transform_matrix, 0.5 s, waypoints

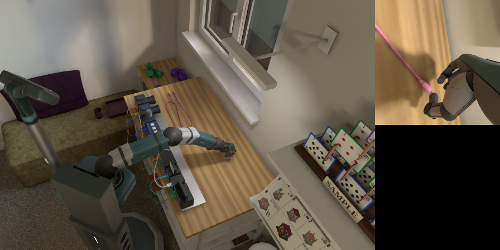R 622 -502 805, -10 -40 -91, 98 -20 -2, 14, tips 18 26 106, 17 68 108, 6 44 74. Base. Camera -525 -606 2351, 62 23 -75, 38 -92 4
matrix: 0.169 0.980 -0.104 0.622 0.893 -0.197 -0.405 -0.502 -0.417 -0.024 -0.909 0.805; gripper: 0.014; thumb: 0.018 0.026 0.106; index: 0.017 0.068 0.108; middle: 0.006 0.044 0.074
base: 0.000 0.000 0.000

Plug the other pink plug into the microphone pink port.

matrix: 0.154 0.983 -0.101 0.626 0.893 -0.182 -0.412 -0.497 -0.423 -0.027 -0.906 0.780; middle: 0.006 0.044 0.075
